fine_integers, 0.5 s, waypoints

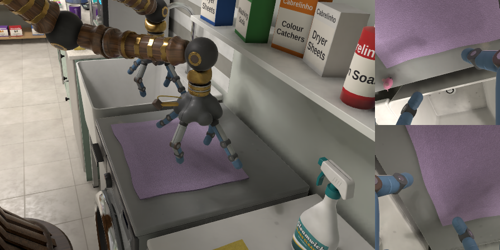R 662 -338 983, 4 0 -100, 89 45 4, 99, tips 0 -66 179, 145 0 159, 0 53 179, -145 0 159. L 670 51 999, 4 0 -100, -89 -45 -3, 98, tips 0 65 179, 144 0 159, 0 -52 179, -146 0 158. Camera 290 -1056 1540, 37 78 -51, 92 -38 8
66235,-33809,98325,16290,26452,378,9921,0,-6591,17927,14457,2,15893,-2,5290,17933,-14463,1,15888,67022,5094,99921,-26572,16382,-513,9826,0,6538,17927,14446,-4,15904,0,-5247,17916,-14589,-4,15756

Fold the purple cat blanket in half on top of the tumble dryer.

65046,-33523,94705,20823,22970,523,5918,0,-4060,17832,14578,2,15795,-2,3649,17937,-14578,2,15795,65405,2486,94922,-23018,20878,-556,5849,0,4023,17931,14641,-4,15759,0,-3603,17923,-14643,-4,15757
